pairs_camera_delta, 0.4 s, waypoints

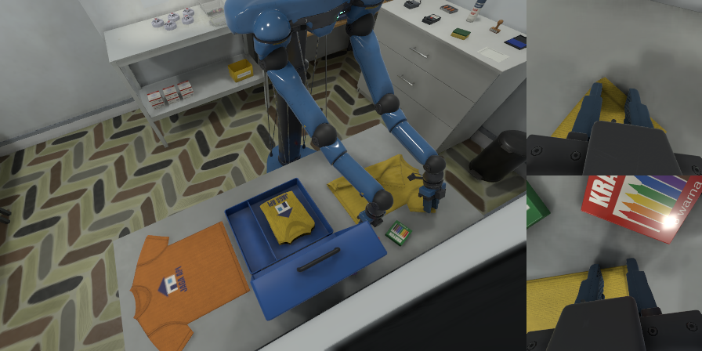R 445 213 1052, 8 55 83, -90 40 -18, 30. L 743 143 1065, 27 83 48, -90 40 -19, 30. Base. Camera 1823, -8 -55 -83

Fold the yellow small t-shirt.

R: position x=+0 y=+1 z=+3 | L: position x=+0 y=+1 z=+2 | base forward=+0 left=+0 turn_left=+0.0
